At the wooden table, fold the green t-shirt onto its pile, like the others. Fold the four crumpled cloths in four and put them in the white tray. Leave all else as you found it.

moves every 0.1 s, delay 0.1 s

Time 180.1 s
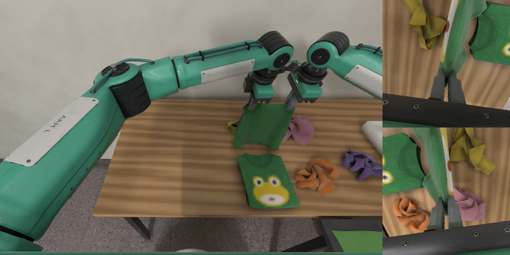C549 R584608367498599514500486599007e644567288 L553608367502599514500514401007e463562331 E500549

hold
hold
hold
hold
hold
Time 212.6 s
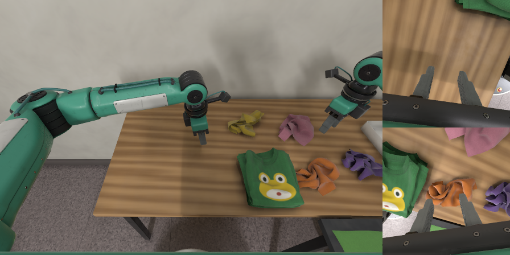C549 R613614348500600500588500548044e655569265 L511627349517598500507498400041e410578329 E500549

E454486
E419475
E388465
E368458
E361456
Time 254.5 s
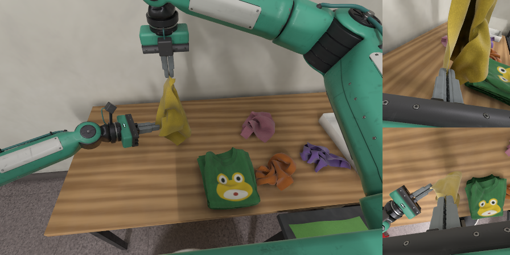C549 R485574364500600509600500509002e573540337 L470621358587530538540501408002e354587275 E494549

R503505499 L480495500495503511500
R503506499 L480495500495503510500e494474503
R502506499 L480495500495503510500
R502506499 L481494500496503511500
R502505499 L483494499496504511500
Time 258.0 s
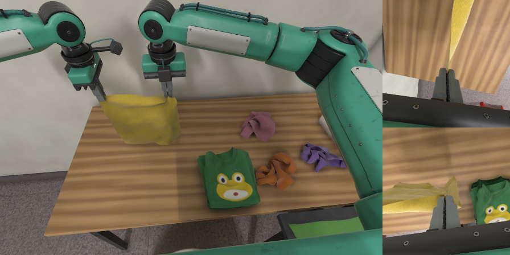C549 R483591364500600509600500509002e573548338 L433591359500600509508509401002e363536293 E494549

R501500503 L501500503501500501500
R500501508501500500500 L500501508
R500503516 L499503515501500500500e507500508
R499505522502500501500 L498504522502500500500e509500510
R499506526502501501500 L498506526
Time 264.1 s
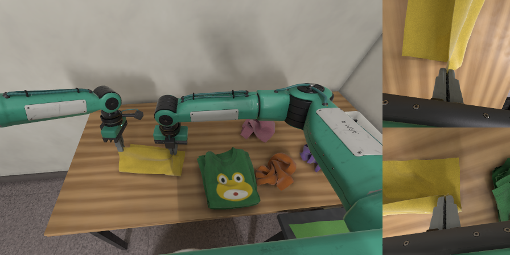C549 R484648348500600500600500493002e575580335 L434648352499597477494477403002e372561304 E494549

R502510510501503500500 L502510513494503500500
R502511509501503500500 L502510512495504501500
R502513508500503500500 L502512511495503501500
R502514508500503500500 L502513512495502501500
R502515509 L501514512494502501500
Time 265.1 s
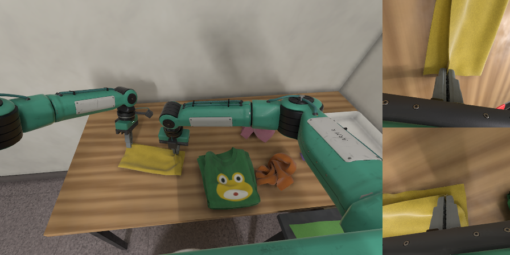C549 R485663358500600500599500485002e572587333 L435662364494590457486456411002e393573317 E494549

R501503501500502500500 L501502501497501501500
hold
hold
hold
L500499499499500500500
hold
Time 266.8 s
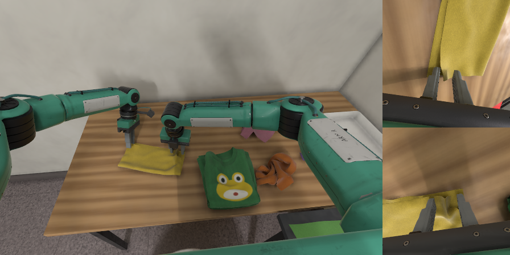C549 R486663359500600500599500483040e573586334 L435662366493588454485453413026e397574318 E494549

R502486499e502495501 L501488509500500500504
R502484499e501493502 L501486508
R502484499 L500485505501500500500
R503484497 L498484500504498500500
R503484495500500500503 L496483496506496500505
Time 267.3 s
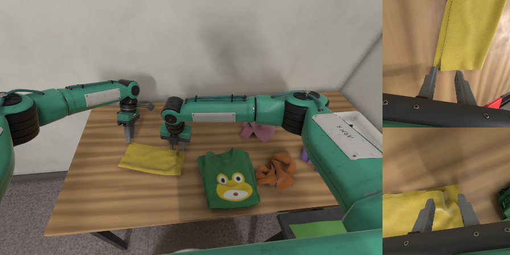C549 R487656358500600500599500483039e575583334 L435656370493589454485454413030e397571319 E494549

R504483492 L491480492508494500500
R505482490 L487479488508494500500
R506481488 L483476486508494500500
R506481486 L481475483508494500505e465480478
R506481484e504497500 L478474482508494500500e465479475
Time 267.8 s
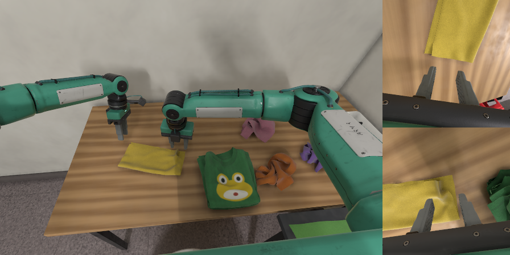C549 R489647354500600500599500483042e580579335 L429646366497594467495467406040e379561309 E494549

R506481483e509492500 L477474481508494500500
R507481483e508488501 L477475480508494500500
R507482484 L477476480508494500505
R506483484 L479478481508494500500
R506485485 L480479483508495501500
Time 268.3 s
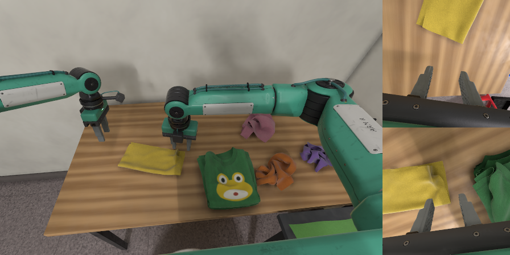C549 R492637346500600500599500483042e585574335 L417633356500598482505482402045e361552293 E494549

R506487487 L483482485508495501500
R505490489 L486485487508494500505
R503493492 L490489491508494500500
R502495494 L494492494507495500500
R502497497 L498496496504497500500
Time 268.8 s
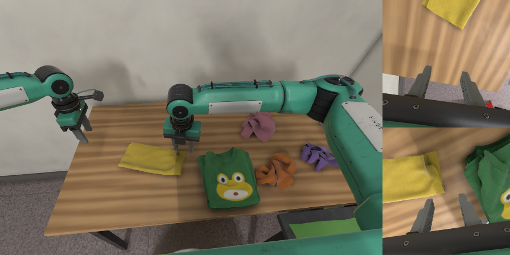C549 R494632340500600500599500483042e587572335 L409625350500600497515497401050e352550280 E494549

L500498498
hold
hold
R498501500498500501500
R494503501497500501500
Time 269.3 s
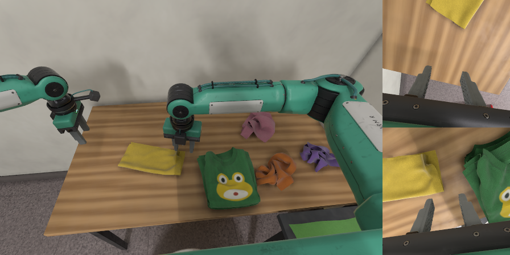C549 R494632340500600500599500483042e587573335 L408625350501600500517499401050e351550279 E494549

R488507503496500501500
R483510505496500501500
R478513507496500501500
R474515507496500501500
R472517508496501501500
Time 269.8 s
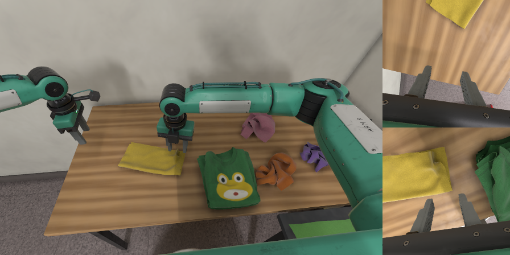C549 R486637343499600492599500483042e577577336 L408625350500600499517499401050e351550279 E494549

R471518509497501501500
R471519509497500501500e467510500
R472520508497500501497
R474520508497500501500
R478519506496501501500
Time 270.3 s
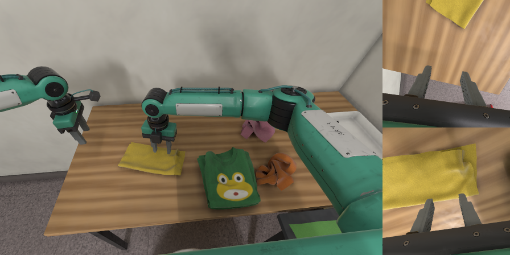C549 R470648348498599485598499482039e560584336 L408625350500600499517499401050e351550279 E494549

R483517505496501501500
R487517503497500501500
R492515502499500501500
R495515501
R497515501
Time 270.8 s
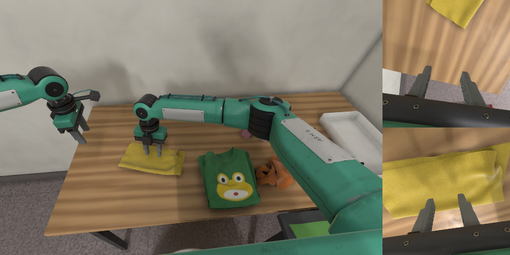C549 R463657351497598479598499481039e552589333 L409625350501600499517499401050e351550279 E494549

R497514500
R498512499
R500510499
R501508500
R501506500e496500499
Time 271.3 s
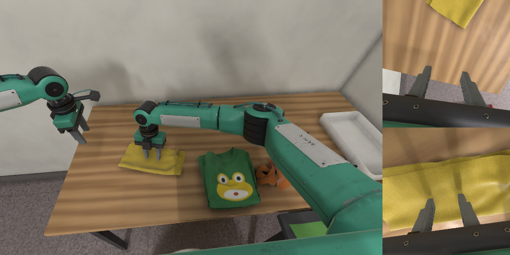C549 R461664351496598480598500481039e550593332 L409625350501600499517499401050e351550279 E494549

R500503499
R500501499
hold
hold
R501501499500500500494
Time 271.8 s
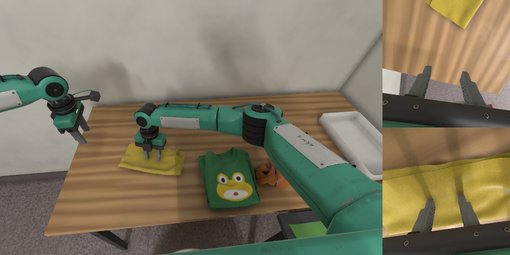C549 R461665352496598480598500481039e549592332 L408625350500600499517499401050e351550279 E494549

hold
hold
hold
R502501499500500500495
hold
hold
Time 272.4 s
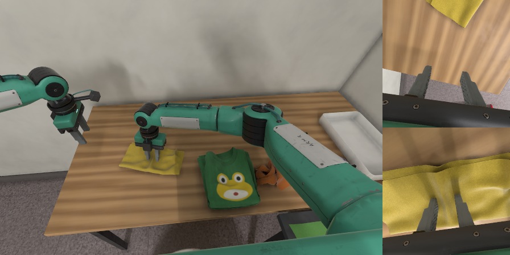C549 R461665352496598480598500481029e549592332 L408625350501600499517499401050e351550279 E494549

hold
R501501499500500500494
hold
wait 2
R501501499500500500495
hold
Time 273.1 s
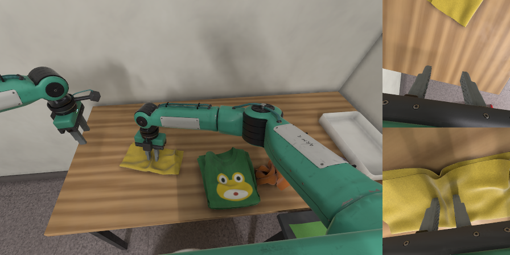C549 R461665352496598480598500481018e549592332 L408625350501600499517499401050e351550279 E494549

hold
hold
R502501498500500500494
hold
hold
hold
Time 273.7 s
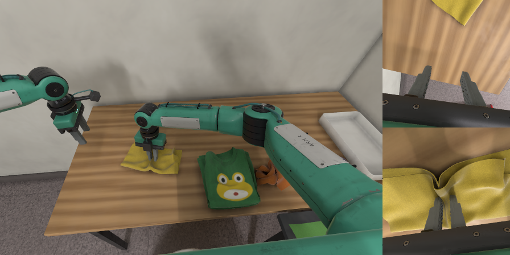C549 R461665351496598480598500481013e549592332 L408625350501600499517499401050e351550279 E494549

R501501499499500499496
hold
R501501499500500500500
hold
R502501499500500500495
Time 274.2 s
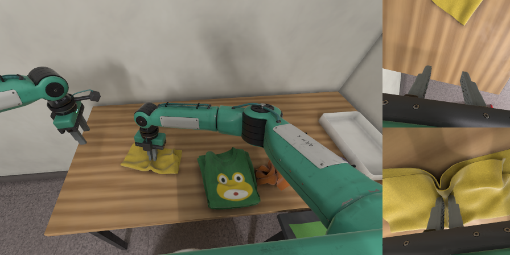C549 R461665352496598480598500482008e549592332 L408625350501600499517499401050e351550279 E494549

hold
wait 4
R501499499
R501495499
R501489499
R501484499
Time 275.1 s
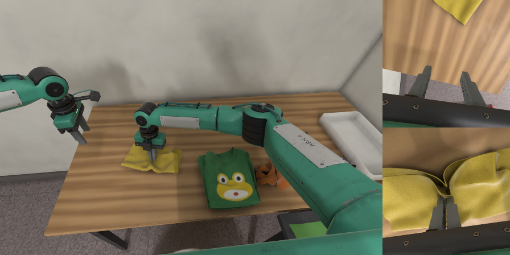C549 R461664351497598480598499482003e549592332 L409625350501600499517499401050e351550279 E494549

R501481499 L501498499
R501480499
R502478499
R504476500
R506472500
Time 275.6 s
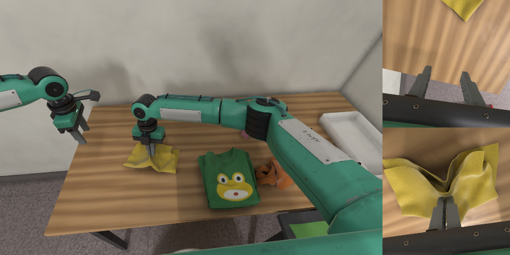C549 R462653351496598480598500481003e552587334 L408625350501600499517499401050e351550279 E494549

R507469499e507482506
R508465500
R510463501
R510463500
R511463500
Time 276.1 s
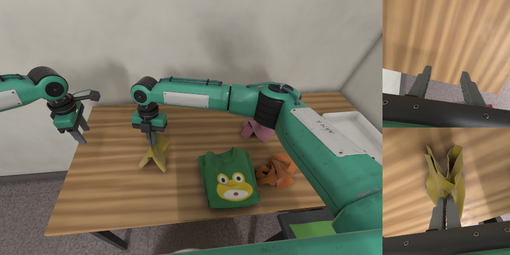C549 R465635352496598480598500482003e557578337 L408625350501600499517499401050e351550279 E494549

R511465500
R510467500
R509472500
R508476500
R506483499
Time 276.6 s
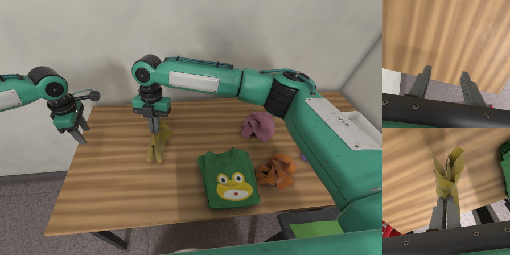C549 R470620352496598480598500482003e562571338 L408625350501600499517499401050e351550279 E494549

R504489499e501492501
R503494500
R502497500
hold
hold
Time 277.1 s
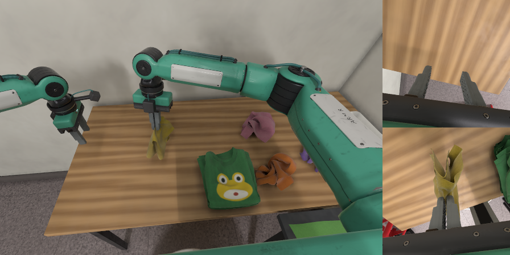C549 R471617352497598479598500482003e563568338 L408625350501600499517499401050e351550279 E494549

hold
hold
hold
hold
hold
R504498499500497500500
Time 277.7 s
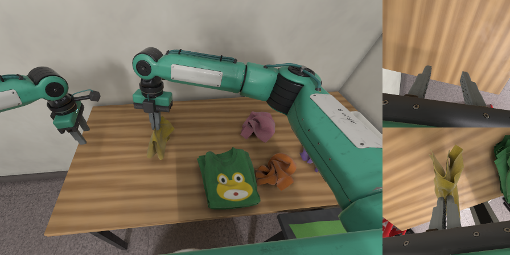C549 R471617352497598480598500482003e563568338 L408625350501600499517499401050e351550279 E494549

R508496500500494500500
R514494502500492500500
R520492503500492500500
R525490503500491500500
R529489504500491500500
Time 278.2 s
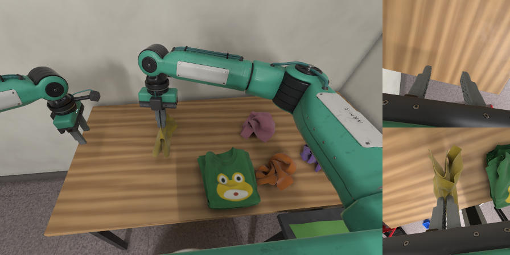C549 R479614353499598479600500495003e568567338 L408625350501600499517499401050e351550279 E494549

R532489505500492500500
R535489506500492500500
R537490506499492500500
R538491506499492500500e527493496
R537493506500492500500
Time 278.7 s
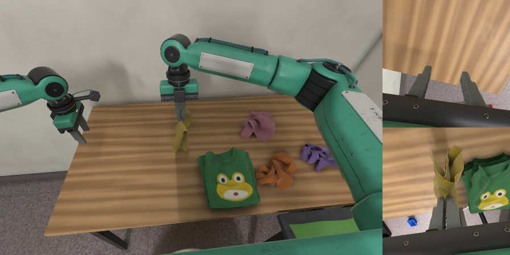C549 R496609357502598479600500509003e582564337 L408625350501600499517499401050e351550279 E494549

R537495507500491500500
R536497506500490500500
R537499507500488500500
R538499507500487500500
R540499508500487500500e524489492
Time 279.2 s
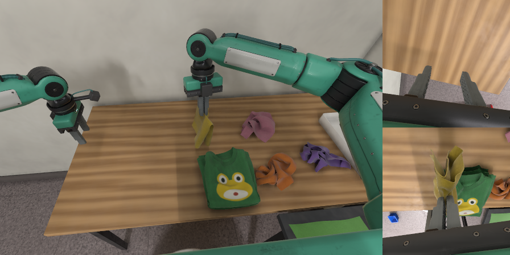C549 R515608360506598480596500529003e596563333 L408625350501600499517499401050e351550279 E494549

R542499508500487500500e525482491
R543499509500487500500e526487489
R544499508500487500500e526494488
R546500509500486499500 Le502499503
R547499510500486499500
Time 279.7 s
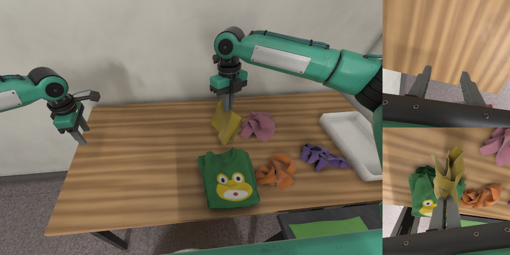C549 R537608365511598482586500551003e611557326 L408625350500600499517499401050e351550279 E494549

R548498510500487500500 L501498499501500500500
R548499509500487500500
R548499510500487500500
R548499511500487500500
R549499511500487500500
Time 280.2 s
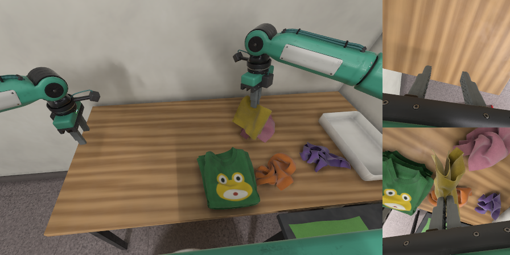C549 R562608371514598485572500570003e624558317 L408625350501600500517500401050e351550279 E494549

R549499510500487500500e519497485
R548499510501487500500e518496484
R547499510501487500500e516496485
R547499510500487499500
R545499510500487499500
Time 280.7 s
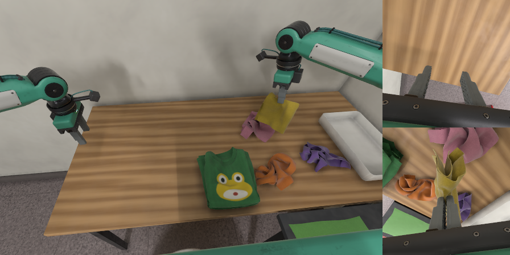C549 R587608376517598489553500585003e634556308 L408625350501600500517500401050e351550279 E494549

R545499509501487500500
R545499509503488500500
R546500509504490499500 L500499499
R546501510505491499500
R547501510506491499500e512500483
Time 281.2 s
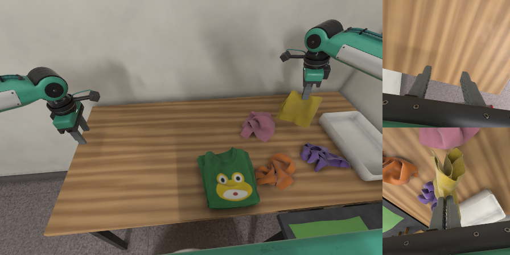C549 R611609382520598497535496594003e641557299 L408625350500600500517500401050e350550279 E494549

R549502510506491499500
R550502510506491498500
R549503510506491499500
R548504510506491499500
R548504510506491499500
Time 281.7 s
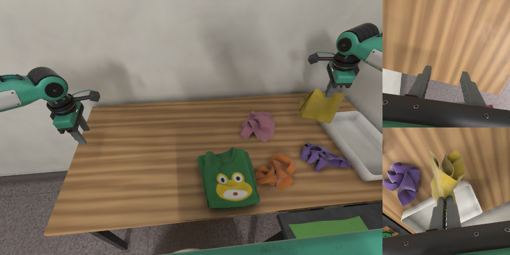C549 R637611387521597510519486597003e647558291 L408625350500600500517500401050e350550279 E494549

R546504510506491498500
R543504509506491499500
R540504509506491499500
R537504508506491499500
R534505507506491499500
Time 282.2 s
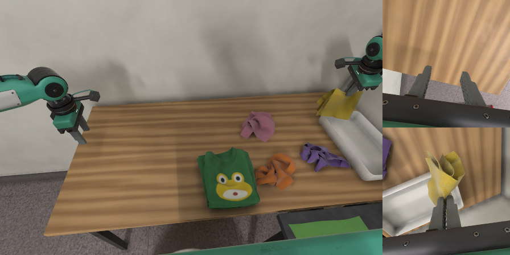C549 R660614392520595523503476597003e649560286 L408625350500600500517500401050e350550279 E494549

R530505506506492499500
R526504506506492499500
R522505505505495499500
R520506504503498499500e497501505
R518507504503500500500e496502507
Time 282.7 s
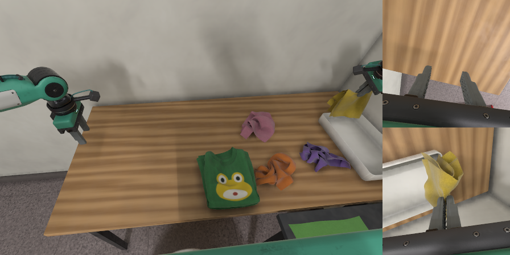C549 R674617396518593533492468595003e650561285 L408625350500600500517500401050e350550279 E494549

R516507504503500500500e496503506
R515508503503500500500e496505505
R513507502e496504506
R509505501502500500500
R505502501503500500500
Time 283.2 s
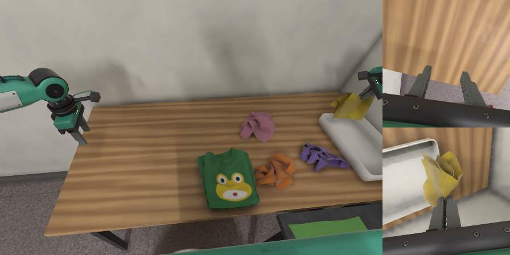C549 R681622398518591536492464593003e648563287 L408625350500600500517500401050e350550279 E494549

R502499500
hold
hold
hold
hold
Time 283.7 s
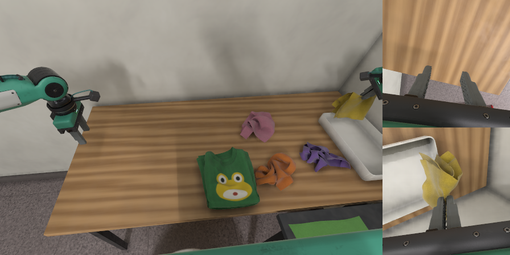C549 R682622398518591538493463592003e649563287 L408625350500600500517500401050e350550279 E494549

hold
R498498498
R497498498
R498498498
hold
hold
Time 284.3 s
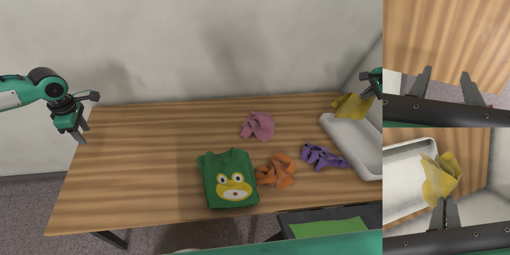C549 R681622398518591538492463592003e649563287 L408625350500600500517500401050e350550279 E494549

hold
hold
E489498
E464492
E430484
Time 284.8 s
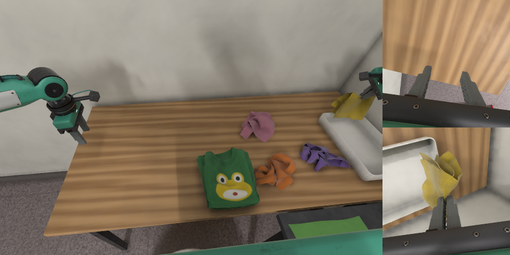C549 R678622401517591538491463592003e648563289 L406625348500600500519500402050e349550276 E493548

E400477
E385474
E390475
E415480
hold
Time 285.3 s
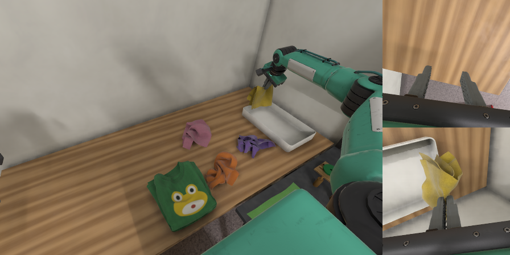C542 R572624465496591542447463576003e600566353 L360627286500600500564500423050e346552196 E464542

hold
hold
hold
hold
hold
hold
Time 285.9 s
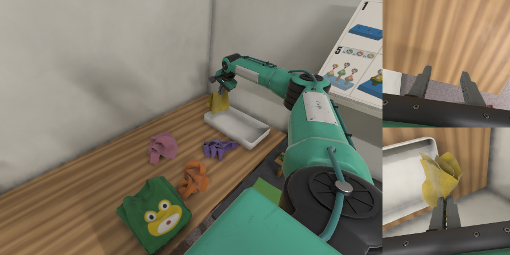C541 R542625472491591541438463569003e584566364 L354628268500600500573500432050e351553177 E457540

R498498501502500501500
R496498504503500503500
R492498509504500504500
R489498513505500504500
R486498516505499503500
R485498517504500503500
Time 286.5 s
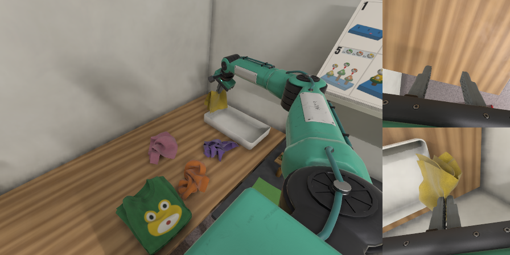C541 R539625477486588546440456567003e580568366 L354628268500600500573500432050e351553177 E457540

R485497516504500504500
R487497515505500504500
R490498512505500504500
R492498509504500503500
R495501505503500502500
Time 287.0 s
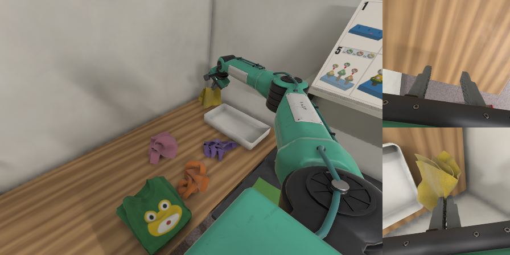C541 R532625485481583552443447563003e571570368 L354628268500600500573500432050e351553177 E457540

R496505502503500502500
R497510500503500502500
R499513500502500502500
R499514500502500502500
R499514499502500502500
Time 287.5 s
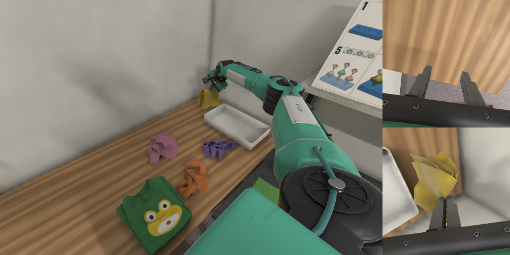C541 R531630487478580556445443561003e570574368 L354628268500600500573500432050e351553177 E457540

R502511496
R505509493
R509507490e510499498
R511507486
R513506485
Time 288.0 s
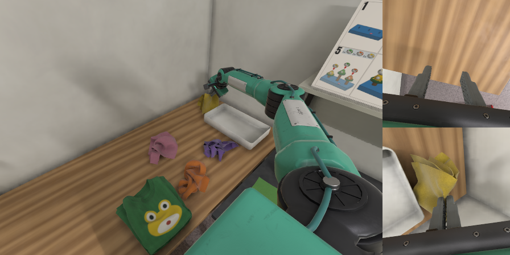C541 R533636485477579557446441560003e576574366 L354628268500600500573500432050e351553177 E457540

R513508484
R512509485
R513511485
R513512485
R513513484
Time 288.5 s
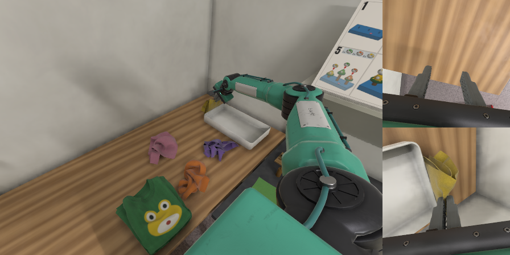C541 R540642478477579557446441560003e586574362 L354628268500600500573500432050e351553177 E457540

R513514484
R513514484
R513514485
R513513485
R512512485
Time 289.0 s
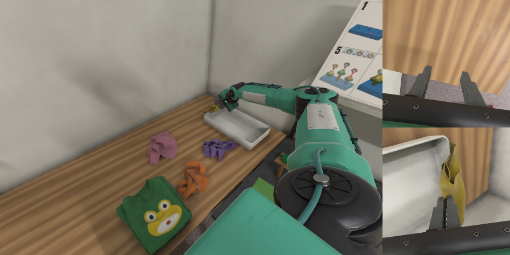C541 R546650470477579557446441560003e594574358 L354628268500600500573500432050e351553177 E457540

R512512485
R512511486501500501500
R511511486
R512510486501500501500
R510509487
